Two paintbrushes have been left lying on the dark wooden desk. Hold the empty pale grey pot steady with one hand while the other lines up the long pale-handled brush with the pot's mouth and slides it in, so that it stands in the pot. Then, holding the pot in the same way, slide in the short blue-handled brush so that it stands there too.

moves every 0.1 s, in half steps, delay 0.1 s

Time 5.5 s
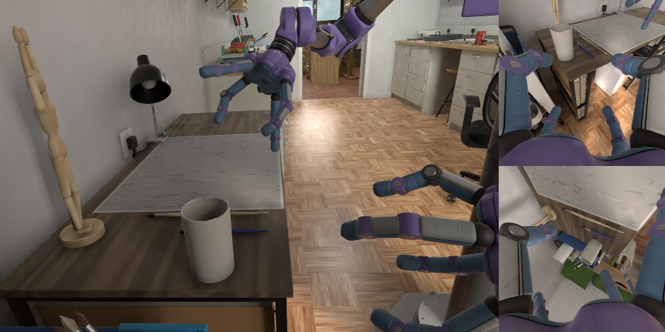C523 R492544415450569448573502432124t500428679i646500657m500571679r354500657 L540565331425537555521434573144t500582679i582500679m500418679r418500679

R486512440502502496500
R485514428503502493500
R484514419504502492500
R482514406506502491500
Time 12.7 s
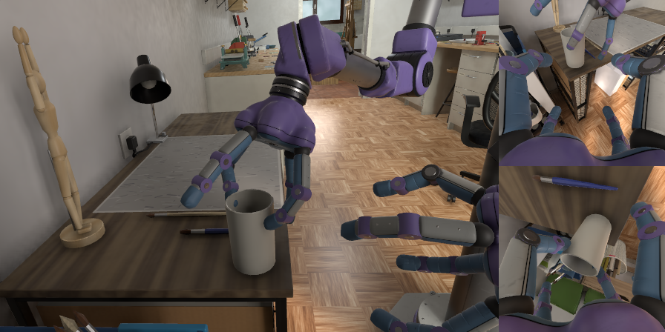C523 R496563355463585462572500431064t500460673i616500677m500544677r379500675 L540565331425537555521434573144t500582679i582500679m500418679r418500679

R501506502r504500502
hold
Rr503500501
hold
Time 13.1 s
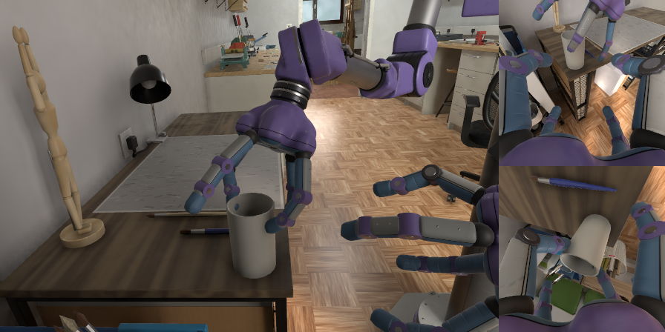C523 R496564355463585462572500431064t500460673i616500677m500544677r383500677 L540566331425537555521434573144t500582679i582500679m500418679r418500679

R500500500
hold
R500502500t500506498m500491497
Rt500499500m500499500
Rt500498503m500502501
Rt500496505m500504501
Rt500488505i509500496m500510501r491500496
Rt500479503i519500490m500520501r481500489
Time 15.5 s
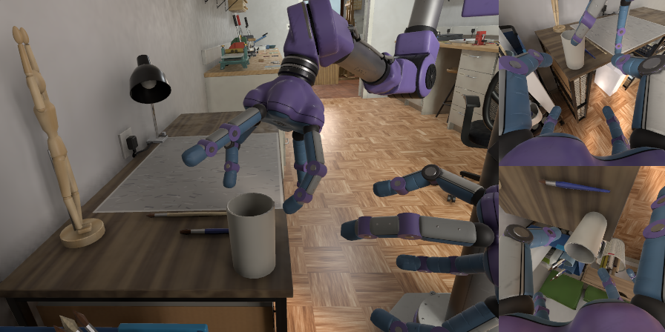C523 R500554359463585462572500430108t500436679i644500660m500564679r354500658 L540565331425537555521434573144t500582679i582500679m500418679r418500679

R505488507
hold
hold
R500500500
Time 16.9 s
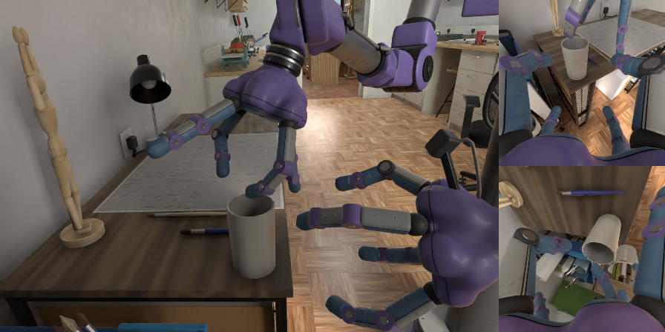C523 R490551359457587476559507419056t500463668i643500661m500539670r354500658 L526566338425537556521434572144t500582679i582500679m500418679r418500679

R437510518509532492500m500489496 L435508537499490498500
R443518529507530488500 L437508536500488500500
R451524538503530483500t500502499m500495499 L442512532500488500500
R459530547499528481500t500503500m500497500 L445512530498488501500
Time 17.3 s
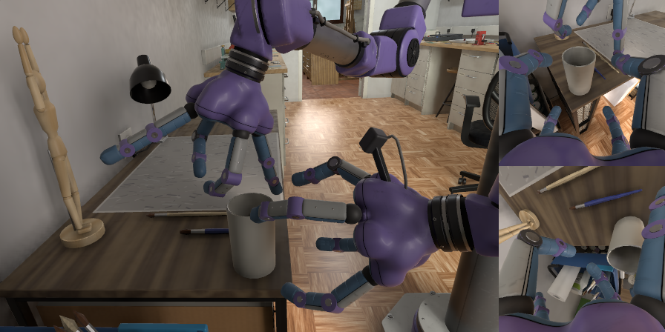C523 R476554363459591492539509408034t500472663i643500661m500526663r354500658 L512567346423537551517434573144t500582679i582500679m500418679r418500679

R468532553497528478500t500504500 L450512527498490501500
R476534557495526475500t500498500m500498500 L457510522499490498500
R481530561492524474500t500498498i502500498m500495498r501500501 L467508515499492498500
R485528563492524474500t500502500i503500497m500499500r500500499 L479506515499494498500
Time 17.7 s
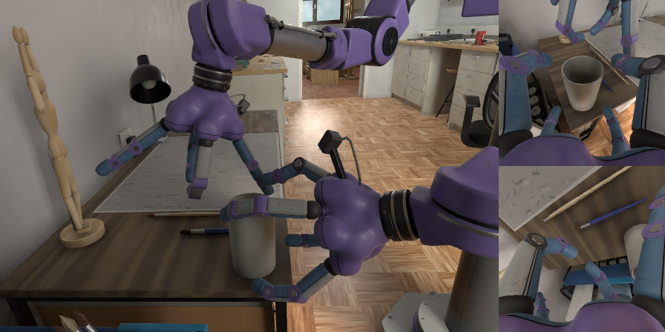C523 R470561374473596497520503402028t500475663i643500661m500523663r354500658 L501569351419537546512434574144t500582679i582500679m500418679r418500679

R490526563492522474500t500504499i503500497m500498498r501500500 L486504507
R492522559491520477500t500506498i500500499m500495497r503500502 L492504503
R494518552491518480500t500501500i505500496m500502501r495500496 L496500501500498500500
R497514541493514483500i503500497r492500493
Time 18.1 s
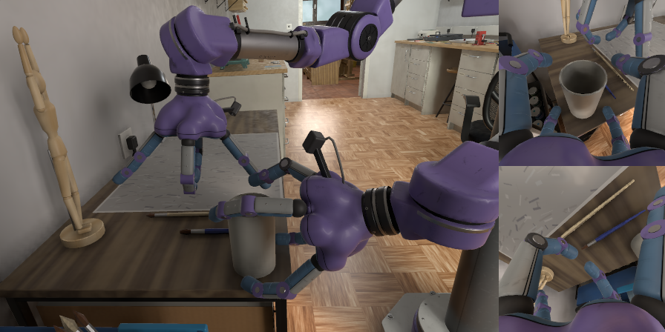C523 R468567386490599495504495400022t500477661i641500662m500519661r360500663 L497570353418537543510434575144t500582679i582500679m500418679r418500679

R498508528497510488500t500499502i506500494
R498506518497506492500r496500497
R500502510i505500496
L500500500
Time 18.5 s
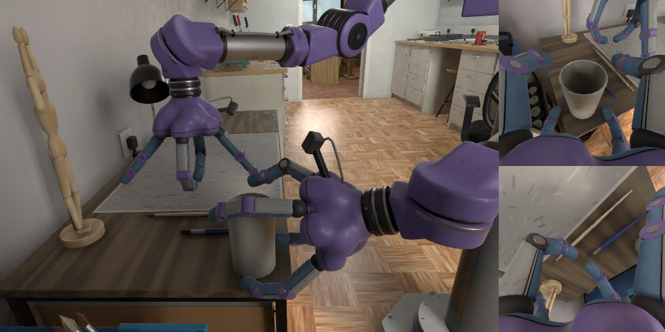C523 R467569393499600491495491401025t500477663i640500663m500522663r353500657 L497570353418537543509434575144t500582679i582500679m500418679r418500679

hold
Ri504500496
hold
R500504500 Lt500493500i495500500m500505500r505500500
R500510500i504500496
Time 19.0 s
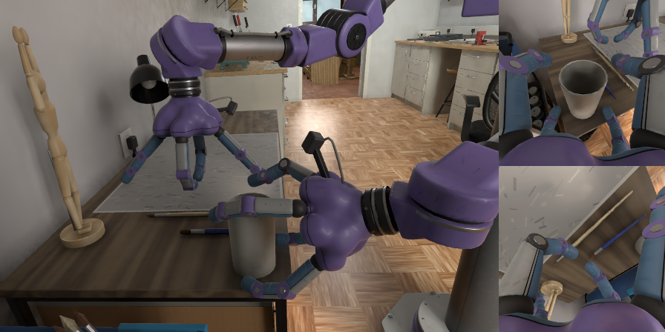C523 R467569394499600491495491401025t500477663i643500660m500522663r354500657 L497570353418537543509434575144t500582679i582500679m500418679r418500679

R500522500i503500497 Lt500495500i495500500
R500532500 Lt500499500i495500500m500505500r505500500
R500542500 Li495500500m500505500r505500500
R500548500500500500500i503500497 Lt500505500i495500500m500505500r505500500
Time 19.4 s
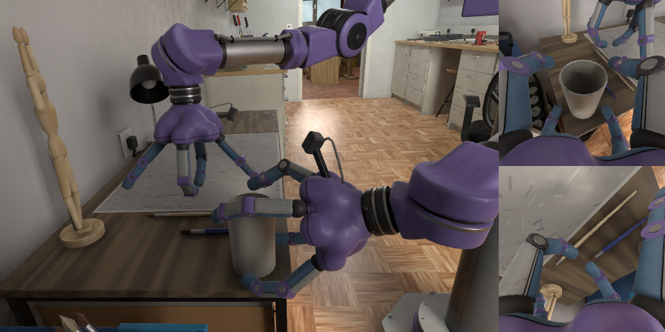C523 R467573394499600491495491401025t500477663i642500661m500522663r354500657 L497570353418537543509434575133t500575679i576500679m500423679r423500679

R500548500 Li495500500m500505500r505500500
R498542501i503500497 Li495500500m500505500r505500500
R499534503i503500497 Lt500501500i495500500m500505500r505500500
R501528502i503500497 Li495500500m500505500r505500500
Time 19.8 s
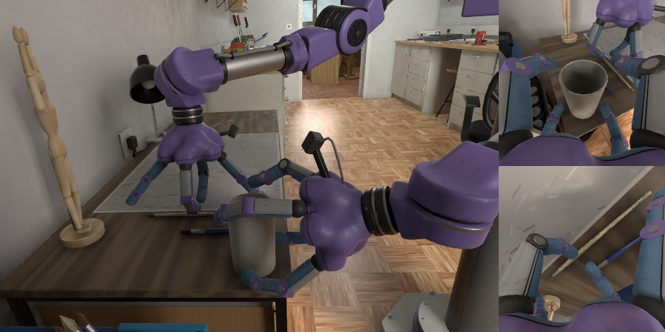C523 R467583394500600491495491401025t500477663i640500662m500522663r354500657 L497570353418537543509434575131t500580679i570500679m500429679r429500679

R500520500i503500497 Li495500500m500505500r505500500
R500514500 Li495500500m500505500r505500500
R500510500i505500496 Li495500500m500505500r505500500
Ri505500496 Li495500500m500505500r505500500
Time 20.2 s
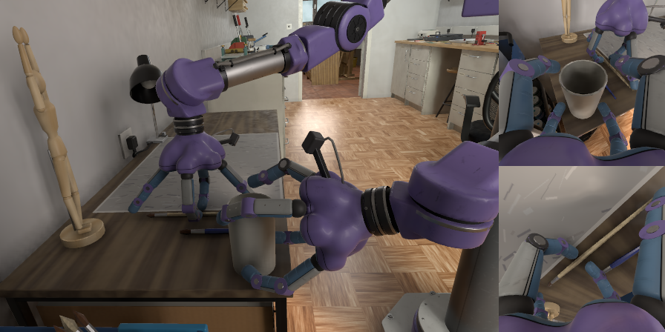C523 R467587394501600491495491401025t500477663i640500662m500522663r354500657 L497570353418537543509434575125t500580679i565500679m500435679r435500679

Ri505500495 Li495500500m500505500r505500500
Ri504500496 Li495500500m500505500r505500500
Ri504500496 Li495500500m500505500r505500500
Ri503500497 Li495500500m500505500r505500500
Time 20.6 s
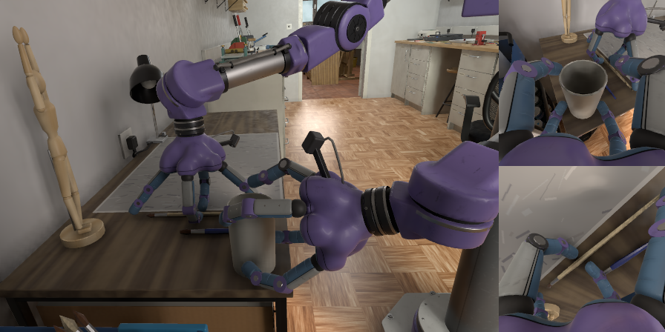C523 R468588394500600491495491401025t500477663i646500658m500522663r354500657 L497570353418537543509434575120t500580679i559500679m500441679r441500679

Ri500499500 Li495500500m500506500r501500500
Ri498500502 Li499500500m500505500
Lt500497500i497500499m500503499r504500499
Rt500504500m500495500 Lt500494500i494500498m500505498r508500498
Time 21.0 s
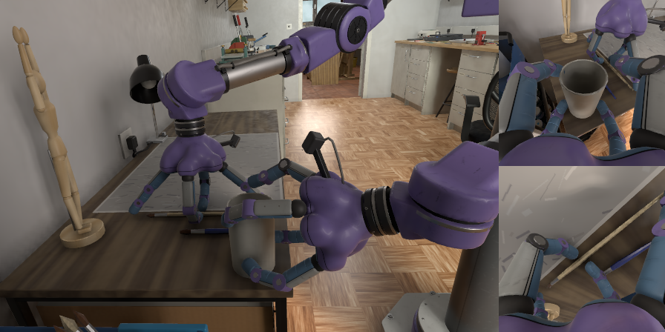C523 R468588394500600491495491401025t500478663i648500656m500522663r354500657 L497571353418537543509434575115t500580679i555500679m500446679r442500679

hold
Rt500505500m500495500 Lt500496500i495500499m499505499r508499499
Rt500505500m500495500
Rt500505500m500495500
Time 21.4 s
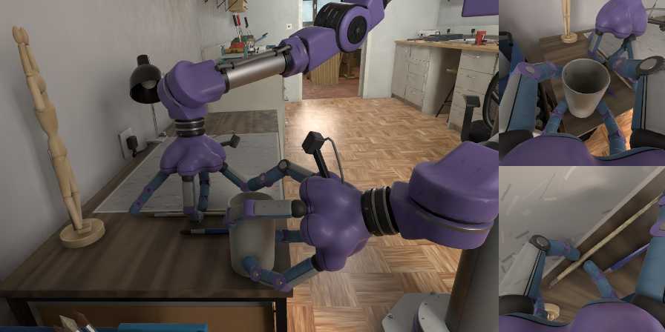C523 R468588394500600491495491401017t500482663i647500656m500518663r354500657 L497571353418538543509434575107t500574679i551500678m501448678r444501679

Rt500505500m500495500
Rt500505500m500495500
Rt500500499m500498498
Rt500502497i495500504m500495495r504500503
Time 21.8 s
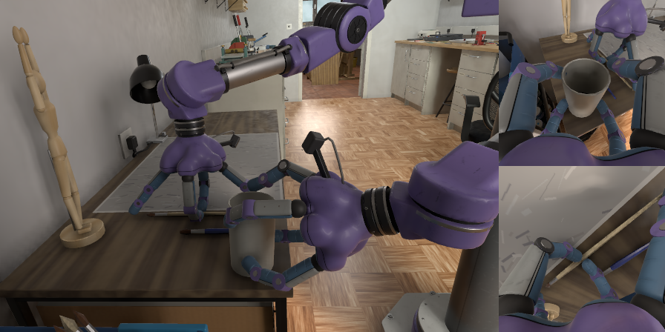C523 R468588394500600491495491401007t500487663i647500656m500514664r354500657 L497571353418537543509434575105t500573679i551500678m502448678r445501679

Rt500505495i493500506m500491492r507500506
Ri493500506r508500506
Ri492500506m500493495r508500506
Rt500504497i492500506m500496498r508500506
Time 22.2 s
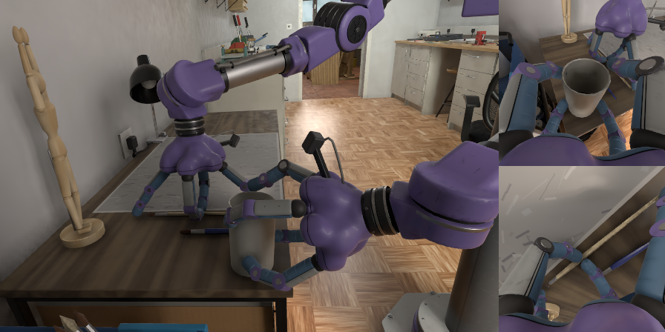C523 R468588394500600491495491401005t500487662i644500659m500512661r361500663 L497571353418537543509434575105t500573679i551500678m502448678r444501679

Rt500505497i492500506m500495497r508500505
Ri492500506m500494496r508500505
Rt500505496i492500506m500492495r508500505
Rr508500505
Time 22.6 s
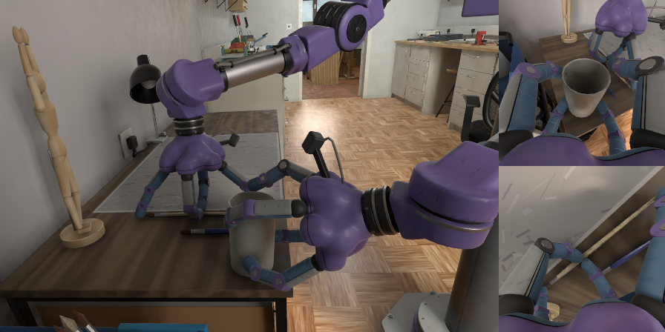C523 R467587394500600491495491401004t500488662i642500661m500512662r367500667 L497570353418537543509434575105t500573679i551500678m502448678r444501679

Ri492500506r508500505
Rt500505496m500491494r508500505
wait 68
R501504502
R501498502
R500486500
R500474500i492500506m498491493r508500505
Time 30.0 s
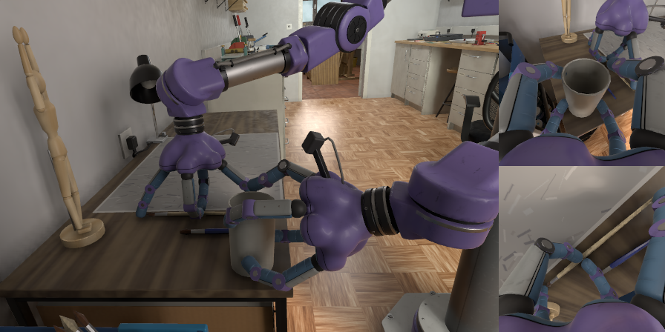C523 R468586394500600491495491401004t500488662i638500663m501512663r369500668 L497571353418537543509434575105t500573679i551500678m502448678r445501679

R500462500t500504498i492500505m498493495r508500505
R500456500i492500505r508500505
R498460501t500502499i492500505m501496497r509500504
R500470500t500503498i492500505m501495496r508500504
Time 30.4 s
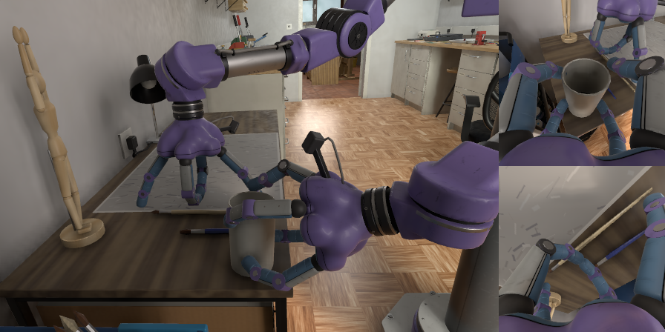C523 R467578394499600491495491401000t500491660i630500669m499508660r377500673 L497571353418537543509434575105t500573679i551500678m502448678r445501679

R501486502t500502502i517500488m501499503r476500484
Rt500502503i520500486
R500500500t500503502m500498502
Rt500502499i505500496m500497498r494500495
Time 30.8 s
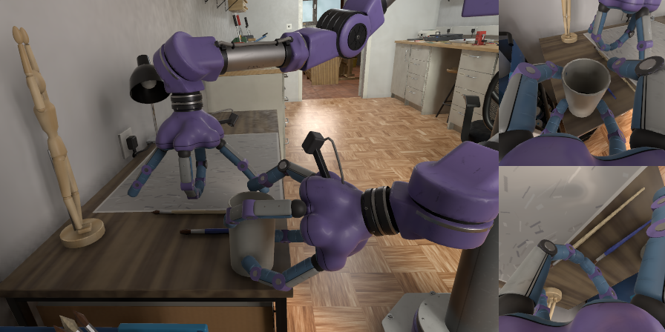C523 R468575394499600491495491401000t500492663i643500660m500508663r358500661 L497571353418537543509434575105t500573679i551500678m502448678r445501679

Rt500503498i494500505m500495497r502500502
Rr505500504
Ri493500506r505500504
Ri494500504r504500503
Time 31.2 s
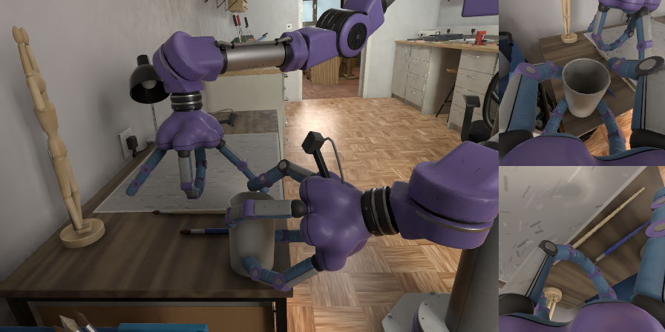C523 R467575394499600491495491401000t500492664i639500663m500508663r359500662 L497571353418537543509434575105t500573679i551500678m502448678r445501679

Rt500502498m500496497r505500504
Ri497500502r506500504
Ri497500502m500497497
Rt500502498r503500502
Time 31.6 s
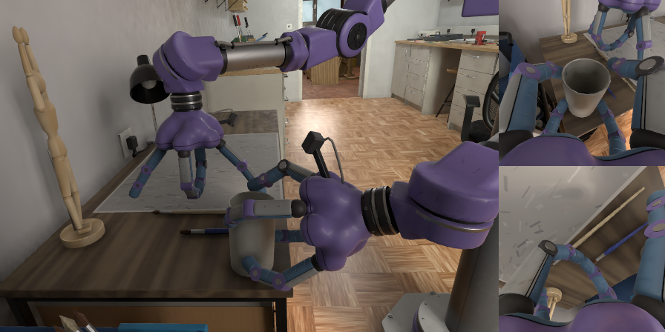C523 R467575394499600491495491401000t500492663i634500667m500508663r365500667 L497571353418537543509434575105t500573679i551500678m502448678r445501679

Rr502500501
Rt500501498r502500501
hold
hold
Rm500498498
hold
hold
hold
hold
hold
Rt500501499
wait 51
R501502502t500501499
R501506502503502501500t500498499i502500499m500501499r498500499
R501512504507504500500t500491500i508500495m500509500r492500494
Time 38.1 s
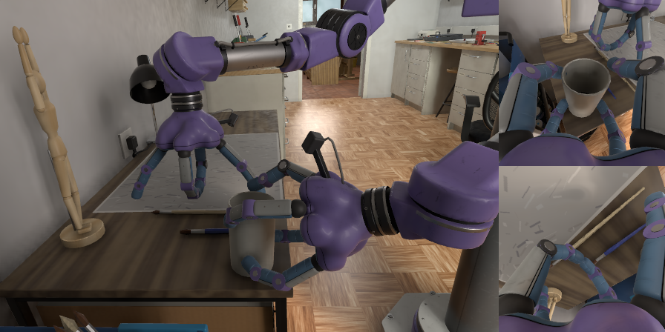C523 R468576394499600492495492401000t500491662i632500668m500508662r369500668 L497571353418537543509434575105t500573679i551500678m502448678r445501679

R502514503509504499500t500486501i512500491m500515501r488500492
R502516506509504499500t500487501i511500491m500515501r489500492
R502518506509504499500m500509501r492500494
R502520503t500498500
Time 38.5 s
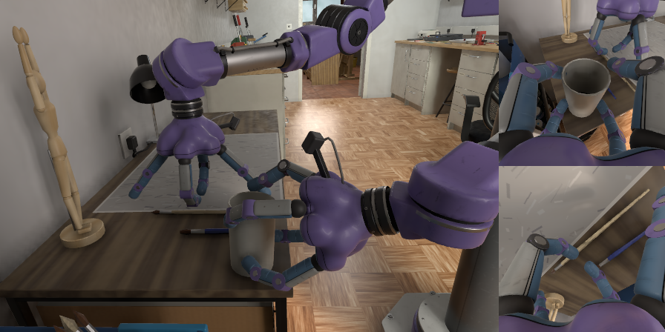C523 R468579395500600498491498400025t500477663i644500659m500522662r356500659 L497571353418538543509434575105t500573679i551500678m502448678r445502679

R502520499503502501500
R501520502
R500520500
R500520500t500501500m500499500
